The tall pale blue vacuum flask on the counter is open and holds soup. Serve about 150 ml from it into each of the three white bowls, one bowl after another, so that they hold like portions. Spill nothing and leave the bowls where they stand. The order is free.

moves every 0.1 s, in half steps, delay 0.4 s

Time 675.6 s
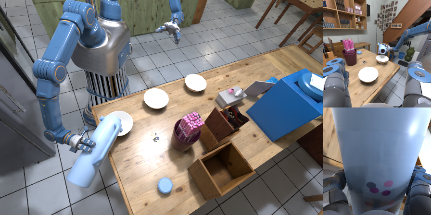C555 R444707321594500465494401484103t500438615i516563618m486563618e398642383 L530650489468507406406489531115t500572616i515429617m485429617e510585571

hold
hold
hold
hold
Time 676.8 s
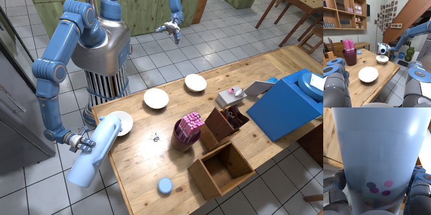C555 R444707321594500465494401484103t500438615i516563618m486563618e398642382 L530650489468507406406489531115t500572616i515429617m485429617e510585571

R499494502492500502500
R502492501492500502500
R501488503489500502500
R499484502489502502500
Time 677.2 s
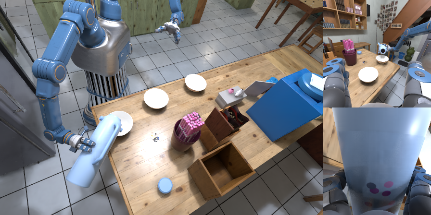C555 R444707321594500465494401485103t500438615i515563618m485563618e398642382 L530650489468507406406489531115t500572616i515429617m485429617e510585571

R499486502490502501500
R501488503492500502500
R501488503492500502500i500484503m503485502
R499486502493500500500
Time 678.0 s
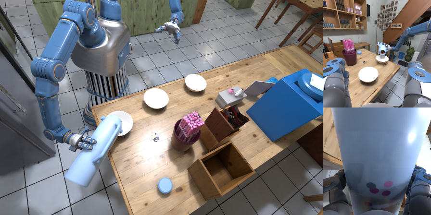C555 R444705321593500464498400496103t500438615i516563618m486564618e398639382 L530649489468507406406489531115t500572616i515429617m485429617e510585571

R500488500
R499490502i498484503m500485503
hold
hold
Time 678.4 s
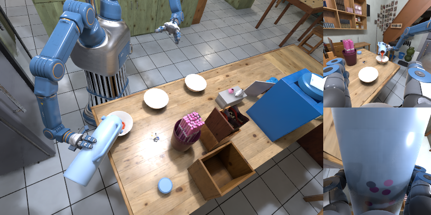C555 R444704321593500464500400498103t500438615i517563618m487564618e398638381 L530649489468507406406489531115t500572616i515429617m485429617e510585571

hold
hold
hold
hold
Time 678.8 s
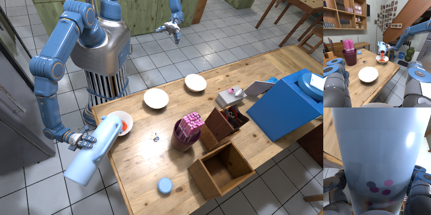C555 R444703321593500464499400499103t500438615i517564618m487564618e398637381 L530650489468507406406489531115t500572616i515429617m485429617e510585571

hold
Rt500532500i497484503
hold
hold
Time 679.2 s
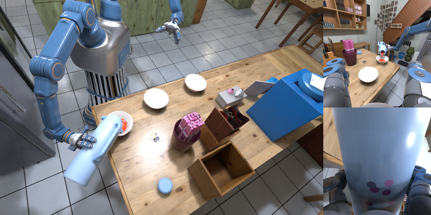C555 R444703321593500464499400499103t500438615i517564618m486564618e398637381 L530650489468507406406489531115t500572616i515429617m485429617e510585571

hold
hold
hold
hold
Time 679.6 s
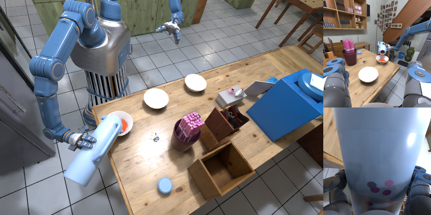C555 R444703321593500464499400499103t500439616i516564618m486564618e398637381 L530650489468507406406489531115t500572616i515429617m485429617e510585571

hold
hold
R499492502
R501490503497500501500
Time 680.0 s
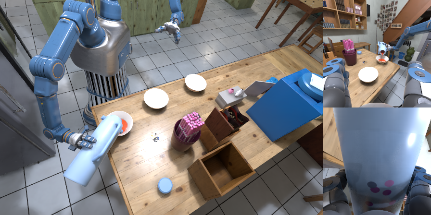C555 R444703321593500464499400499103t500439616i516564618m486564618e398637381 L530650489468507406406489531115t500572616i515429617m485429617e510585571

R501488503t500533500m500485503
hold
R499492502498500499500
hold
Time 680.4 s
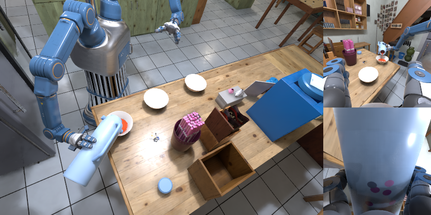C555 R444703321593500464499400499103t500439616i516564618m486564618e398637381 L530650489468507406406489531115t500572616i515429617m485429617e510585571

hold
hold
hold
hold
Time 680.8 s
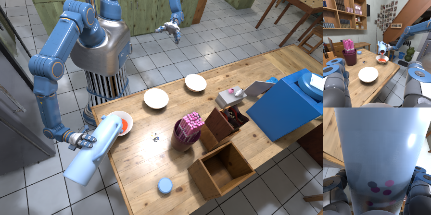C555 R445702321593500464500400500103t500439616i515564618m485565618e398636381 L530650489468507406406489531115t500572616i515429617m485429617e510585571

hold
hold
hold
hold
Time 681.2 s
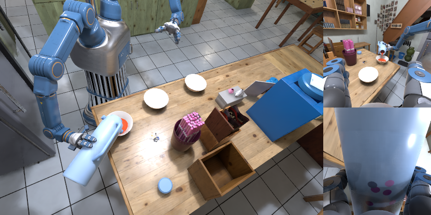C555 R445702321593500464500400501103t500439616i515565618m485565618e398636381 L530650489468507406406489531115t500572616i515429617m485429617e510585571

hold
R499502502505500496500
R497510501510500495500
R497516501512500493500
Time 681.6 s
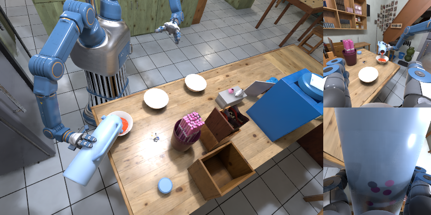C555 R445702321593500464500400501103t500439616i515565618m485565618e398636381 L530650489468507406406489531115t500572616i515429617m485429617e510585571

R498514499510500495500
R500512500510500495500
R500508500508500495500i498484502
R499506502505500496500
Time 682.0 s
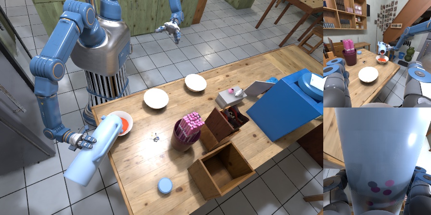C555 R444704321593500464499400497103t500439616i515565618m485565618e398638382 L530650489468507406406489531115t500572616i515429617m485429617e510585571

R499502502504500498500
R499498502
hold
hold
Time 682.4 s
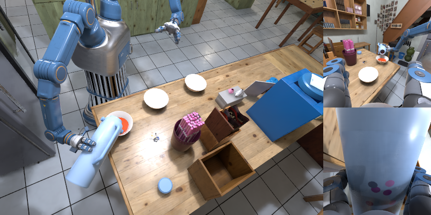C555 R444708321593500464496401489103t500439616i514565618m484565618e398644383 L530650489468507406406489531115t500572616i515429617m485429617e510585571

Ri501483503m504485502
hold
R499494502496500499500
hold
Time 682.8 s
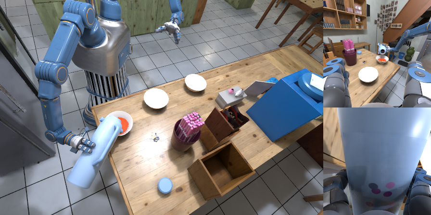C555 R444710321593500464495401486103t500440616i513565617m483565618e399645383 L530649489468507406406489531115t500572616i515429617m485429617e510585571

hold
hold
hold
hold
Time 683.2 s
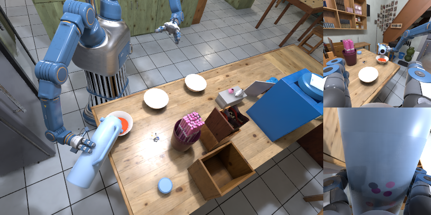C555 R444710321593500464495401486103t500440616i513565617m483565617e399645383 L530649489468507406406489531115t500572616i515429617m485429617e510585571

hold
hold
hold
hold
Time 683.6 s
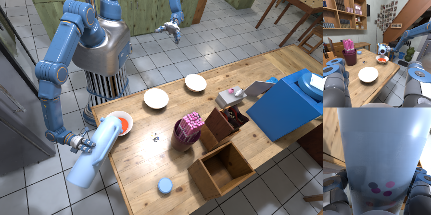C555 R444710321593500464495401487103t500440616i514565617m484565617e399645383 L530650489468507406406489531115t500572616i515429617m485429617e510585571

Ri502483503m505485503
hold
hold
hold
